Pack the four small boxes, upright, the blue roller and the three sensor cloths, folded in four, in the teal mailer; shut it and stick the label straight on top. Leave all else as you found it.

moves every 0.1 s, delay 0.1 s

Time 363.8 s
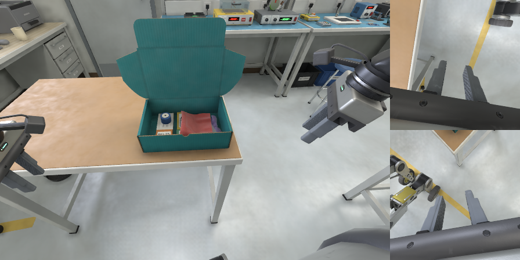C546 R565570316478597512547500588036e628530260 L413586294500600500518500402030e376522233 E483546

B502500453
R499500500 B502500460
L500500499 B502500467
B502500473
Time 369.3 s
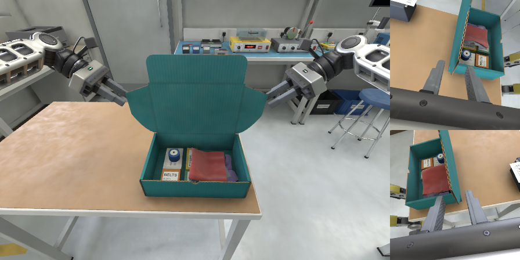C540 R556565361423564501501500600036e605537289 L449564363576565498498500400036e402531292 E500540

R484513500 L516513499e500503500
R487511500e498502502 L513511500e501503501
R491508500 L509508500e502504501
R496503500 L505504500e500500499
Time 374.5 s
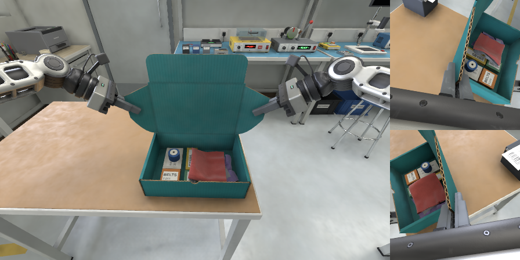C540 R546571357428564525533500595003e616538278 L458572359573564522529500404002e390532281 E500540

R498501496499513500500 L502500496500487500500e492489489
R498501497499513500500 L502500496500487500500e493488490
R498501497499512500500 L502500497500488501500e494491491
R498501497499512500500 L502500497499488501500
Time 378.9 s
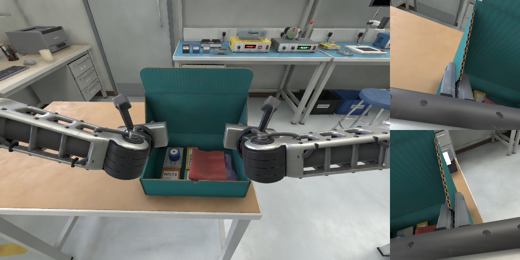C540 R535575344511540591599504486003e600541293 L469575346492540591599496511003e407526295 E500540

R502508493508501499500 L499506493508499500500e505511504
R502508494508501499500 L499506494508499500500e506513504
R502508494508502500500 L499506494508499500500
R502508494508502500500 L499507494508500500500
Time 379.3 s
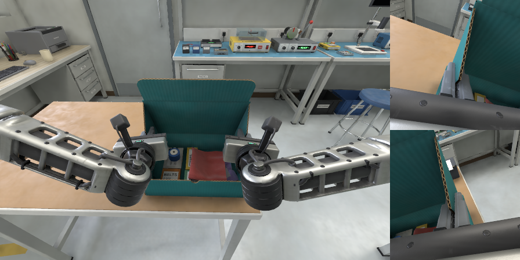C540 R535577341511528595599505487003e599546293 L469578343492528596599494510003e409530297 E500540

R502508494508501499500 L499507494508500500500e504518501
R502507495506501499500 L500505495506499500500e501519500
R502506497504501500500 L500504497504499500500e499515499
R502504498502501500500 L499502498502500500500e501507499
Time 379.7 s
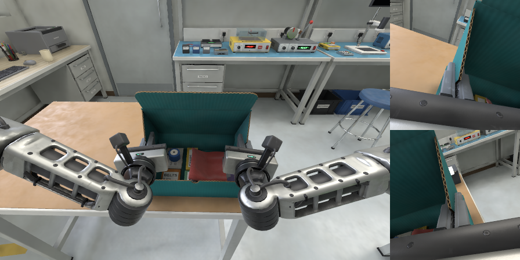C540 R535580339511515598599507488003e598550293 L469580340492515599599493509002e411537297 E500540

hold
hold
hold
R502503499500501500500 L500501499501499500500
R502504498502501500500 L499502499502499500500e499510498
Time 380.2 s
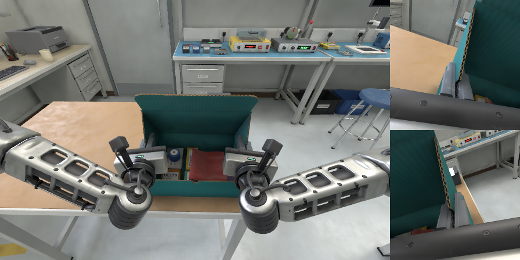C540 R535580339510514599599507488003e597551292 L469581340493514599599493508002e411539297 E500540

R502506498504501500500 L499504498504499500500e499516497
R502507497505501499500 L499505497505499500500e500515498
R502507497505501499500e498513497 L499505497506500500500e500514498
R502507497505501499500e500515494 L499505497506500501500e499515498
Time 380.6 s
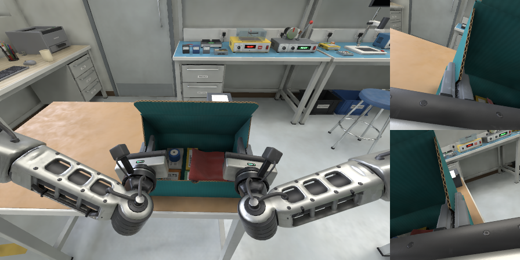C540 R535582338510507599599507490003e596553292 L469582339493507599599493508002e411544296 E500540

R502507497505500499500e501514494 L498505497505500501500e499513496
R502507497505500499500e501512494 L498505497505501501500e499512496
R502506498504500499500e501511494 L499505498504500501500e498511496
R502505499503500499500e502509495 L499503499503500500500e499510496
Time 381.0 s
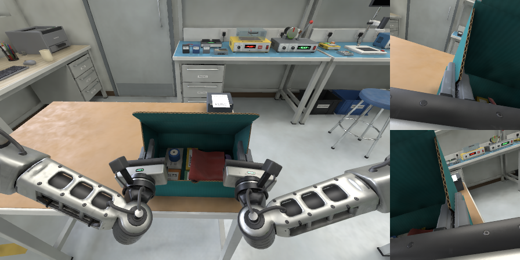C540 R535584336509498600599507492003e597558290 L469584338495498600600494505002e410550295 E500540

Re501505497 L499502499
R502502500
hold
hold
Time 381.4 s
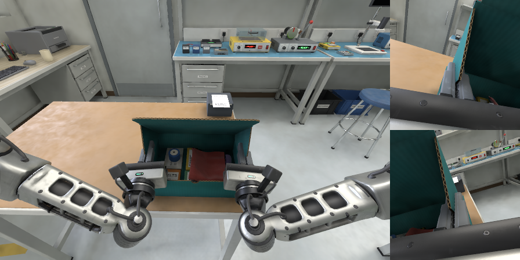C540 R535585336508494600600506493003e597560289 L469585337496494600600494504002e410552294 E500540

R502502500499501500506
Re501505496
hold
hold
R499500500500501500514
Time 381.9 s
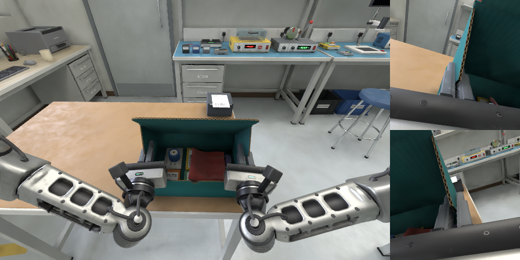C540 R536586336508495600600506492008e598562288 L468585337495495600600494504002e409552294 E500540

Re501506497
hold
hold
R500500495e502504496
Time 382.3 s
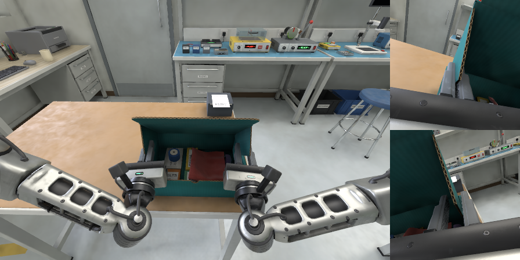C540 R536585336509495599599506491022e598563287 L468585337495495600600494504002e409552294 E500540

R499501486e503512490
R498501478500500500503e503517487
R497501474e502518486
R499502474e502518485
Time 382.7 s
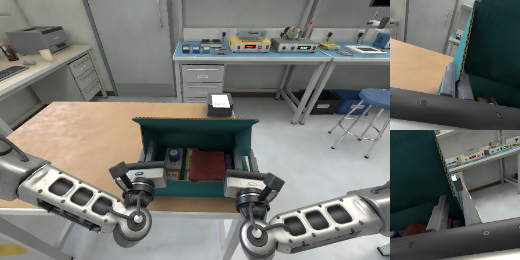C540 R535586330509495599599506491025e599568283 L468585337495495600600494504002e409552294 E500540

R502502476500500500500e505516483
R511502483499499499500e516508477
R526502494498498498500e531493472
R532502504497497497503
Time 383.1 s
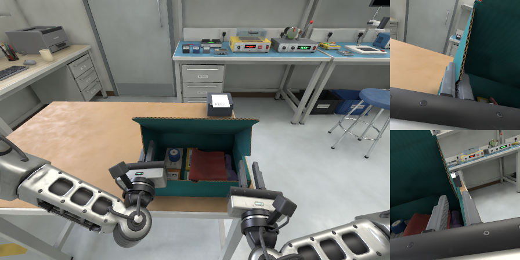C540 R536586320509496600599506492025e602574275 L468585337495495600600494504002e410552294 E500540

R529500510496495495500
R521498514494493492500
R514496519491492490500
R509494522490491490500
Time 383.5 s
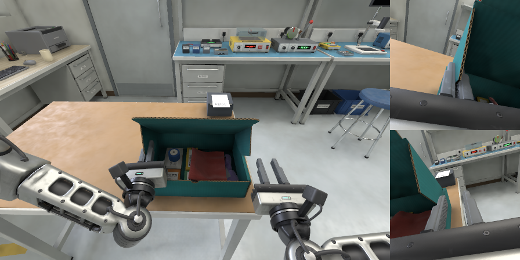C540 R549586324501502600600497499028e617562266 L468585337495495600600494504002e409552294 E500540

R508494522489490489500
R508494521489490489503
R507493521490490489500
R506493517490490489500
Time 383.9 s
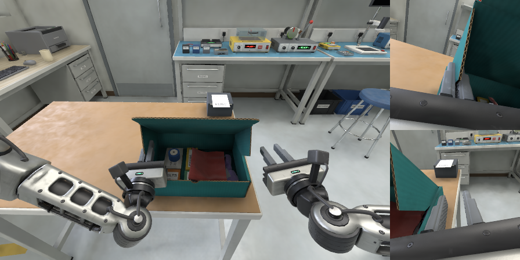C540 R553584333488519598597481515031e624549260 L468585337495495600600494504002e409552294 E500540

R504492509490490490500
R503492503489490490500
R502492502489490489500
R502492502490490489503
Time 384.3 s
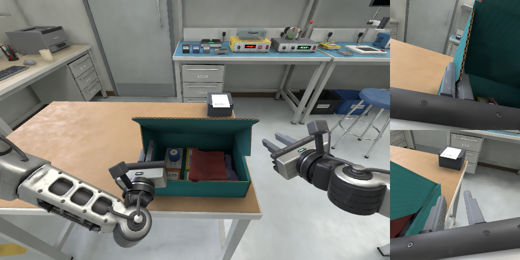C540 R555581338479534592590471531031e628540255 L468585337495495600600494504002e409552294 E500540

R503493502490490489500
R503493502490490489500
R502493502489490489500e499485504 Le501500500
R502492501489490489500
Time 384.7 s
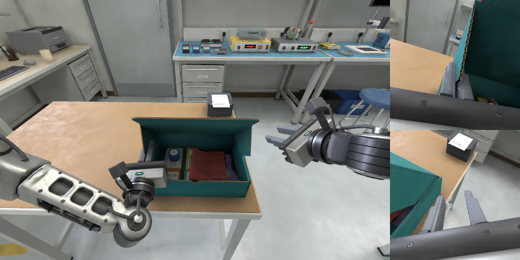C540 R556577339474551582578462549034e629534253 L468585337495495600600494504002e409552294 E500540

R501489500490490489500
R499488498490490489505
R497486496489490489500
R497484495489490489505
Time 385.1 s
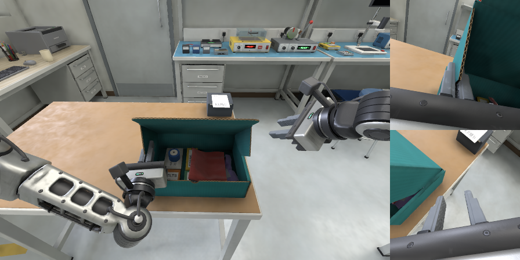C540 R557572339472569567561459568036e627528257 L468585337495495600600494504002e410552294 E500540

R497483495490489489500
R497484494490490489500
R497484495489490489500
R497483495489490489504e487480518
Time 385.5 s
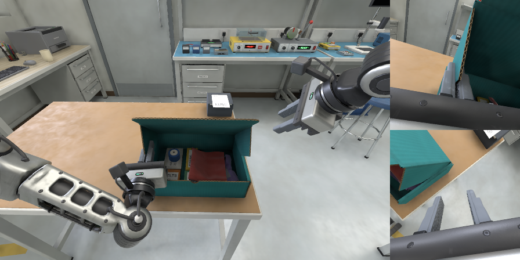C540 R556565337476583551542462582041e624522263 L468585337495495600600494504002e410552294 E500540

R498482495490490489500
R490484495491491489503
R475486496491491490500
R464486497492492491503
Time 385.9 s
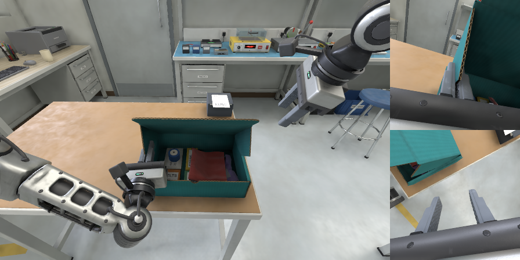C540 R553557335485593534523470593048e618514272 L468585337495495600600494505002e409552294 E500540

R461487497492493492500
R460487497493493492504e459477528
R460487497493492491500
R461490497494494493500
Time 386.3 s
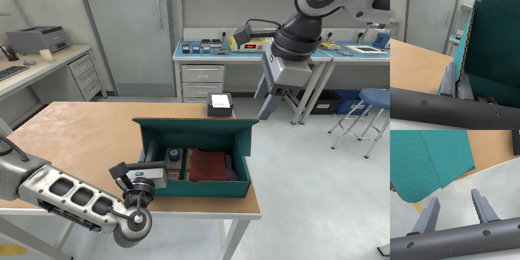C540 R537551333495598521508480598055e601504285 L468585337495495600600494505002e410552294 E500540

R463497497497497497500
R466503498499499499500
R467504498e473496510
R467504498e474496508
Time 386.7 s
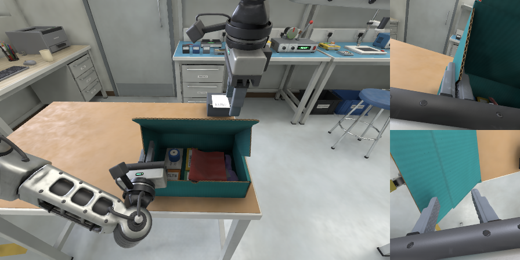C540 R520550332501599515501485599055e585500293 L468585337495495600600494504002e410552294 E500540

R467504498e473497508
R471504499e476499507
R478503499e482500504
R487502499
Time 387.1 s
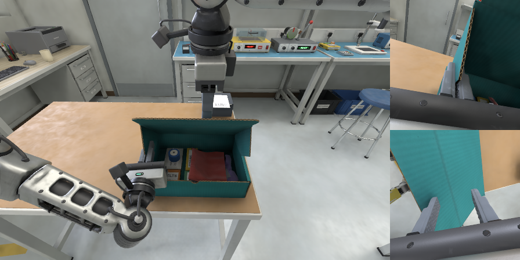C540 R506551331501599515501485599055e573499297 L468586337495495600600494504002e410552294 E500540

R494501500
hold
hold
hold
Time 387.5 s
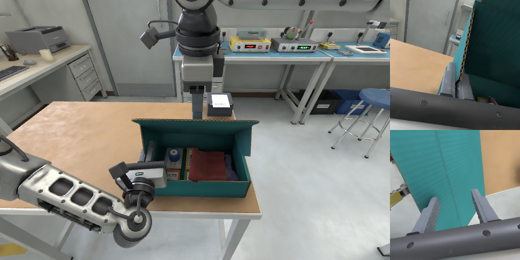C540 R503552331500599515501485599055e570499298 L468585337495495600600494504002e410552294 E500540

R500502497 L500500500499499500497
R500505494499500500500
R500507493498500500500
R500508492497500500500 L500501501500500500504
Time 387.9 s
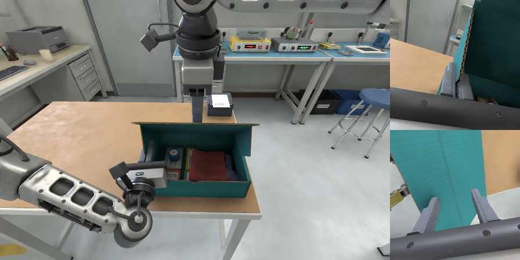C540 R503552330500599515502485599055e571499298 L468585337495495600600494505002e410552294 E500540

R500509492496500500500
R500510492496500500500 L499499501
R501512492496499500500 L499499501
R501513493496499500500
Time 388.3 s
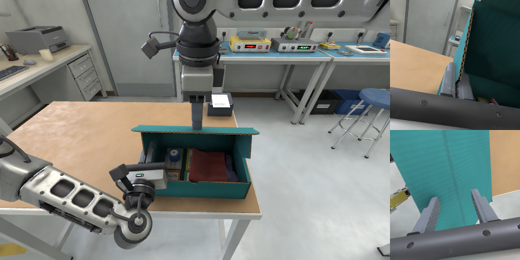C540 R503556327500600510502490599054e571501298 L469586337496493600600494504002e410553294 E500540

R501514495496500500500
R501515496496500499500
R501515497496499499500
R501515498496499499508
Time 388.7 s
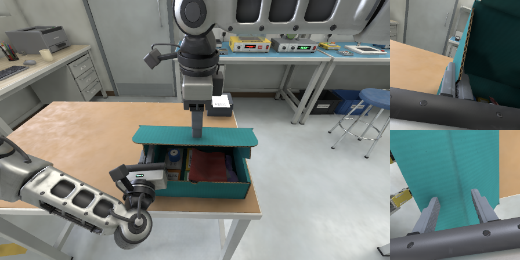C540 R502560325500600504502496600055e571503300 L469586337496493600600494504002e410553294 E500540

R501514501497500500500
R501513503498500500505
R501513505499500499500e497504502
R501513505500500499503e497503502
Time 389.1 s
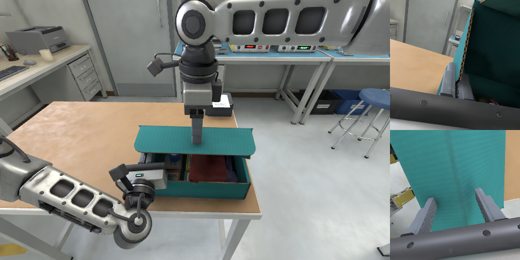C540 R502565326499600500502500600067e571507301 L469586337496494600600493504002e410553294 E500540

R501512506e499504502
R502511506
R502511507
R501510507
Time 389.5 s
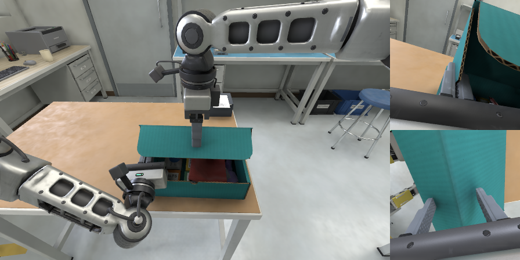C540 R502568328500600500502500600070e570508302 L469586337496495600600493504002e410552294 E500540

R501509507
R501508506501500500497
R501507505
R501506504
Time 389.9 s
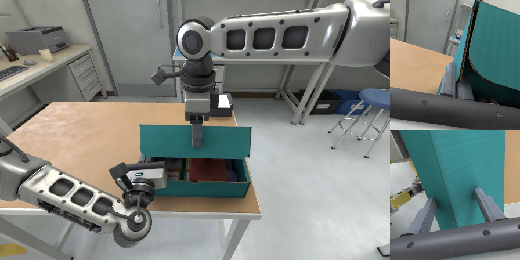C540 R503571330500600499502501600067e569510303 L468586337495495600600494504002e410552294 E500540

R501506504
R501506504
hold
hold
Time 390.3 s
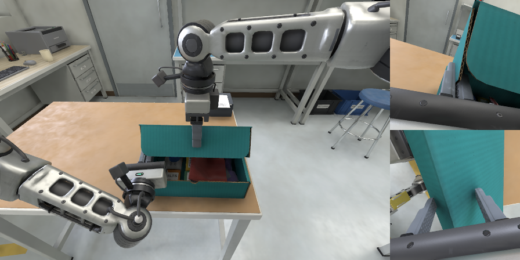C540 R503572331499600499502501600068e569511303 L468586337495495600600493504002e410552294 E500540

R501503502
hold
R501503502501500499495
hold
R501503501501500500495
R501503500500500500495
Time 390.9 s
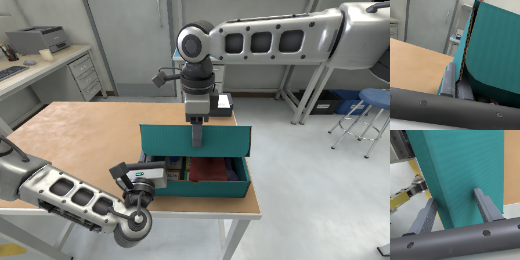C540 R503572331500600500502500600064e568511303 L468586337495495600600494505002e410552294 E500540

R500503499500500500495
R500503498
R500503498499500500496
hold
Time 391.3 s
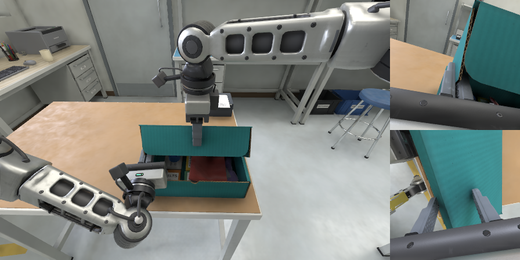C540 R503572332500600501502499600058e569511303 L468586337495495600600494505002e410552294 E500540

hold
hold
L500499501499499500510
L500499501499499500506e497504497
Le496505496
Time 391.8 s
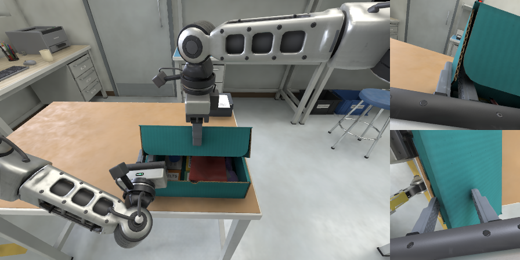C540 R503572332500600501502499600056e569511303 L468585337494495600600493505012e410552294 E500540

hold
L500501500500500500514
Le498504498
hold
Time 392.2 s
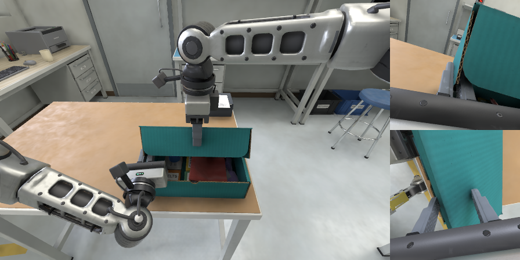C540 R503573331500600501502499600056e569511303 L468585337494495600600493505020e409554293 E500540

hold
L501500495500500500503e498506496
L501500486e496512492
L500501478e495516490
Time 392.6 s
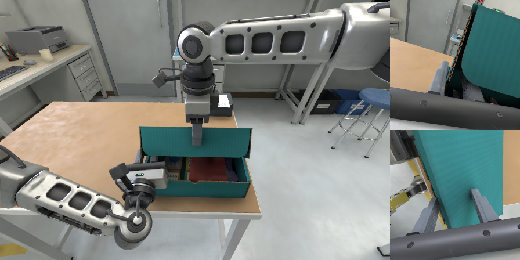C540 R503573331500600500502500600055e569511303 L468585336494495600600493505024e408556292 E500540

L501502474e496520488
L501502478e497516490
Le498507495
hold
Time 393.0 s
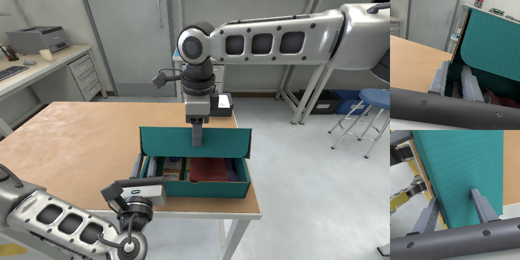C540 R503573331500600500502500600055e569511303 L469586326494495600600493505024e406563287 E500540

hold
R500500500500500500500 L500500500
hold
hold
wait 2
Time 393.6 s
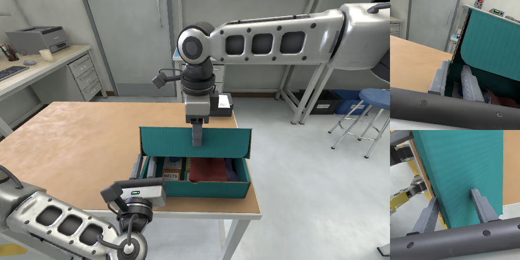C540 R503573331500600501502499600055e569511303 L469586326494495600600493505024e406564287 E500540

R500501500 L500501495
R501502500499500500500 L499501489e497508493
L493501488499501501500e488508486
L484503491e477504479
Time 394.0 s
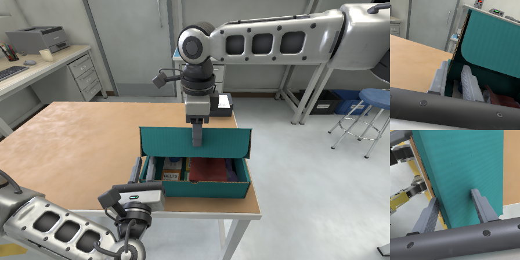C540 R503573331500600500502500600055e569511303 L469586324494495600600493505024e406565285 E500540

L474504497498502502500e467495471
L468503504497503503500e462483470
L475500511495506506500
L485498517493508508500
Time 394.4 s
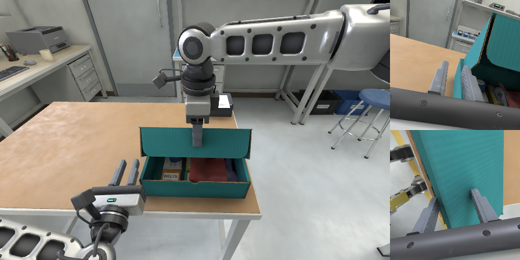C540 R503573331500600500502500600055e569511303 L457588323499499600600498501024e393563274 E500540

L491497519491509509500
L494497520490510510497
L495496520490510510500
L495496519490510510497
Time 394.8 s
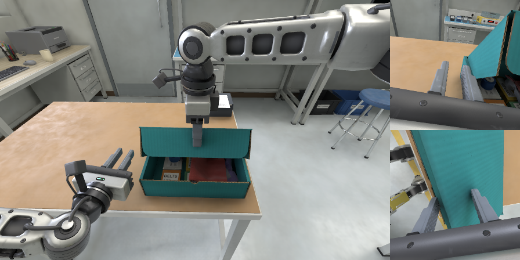C540 R503573331500600500502500600055e569511303 L453586331512514598598511486021e383550267 E500540

R501503500501500499500 L495496518490510510500
R501504499502500499500 L495496516490510510500
R501505498503500500500 L496497511490511510500
R501506497504500500500 L498498505490511510500
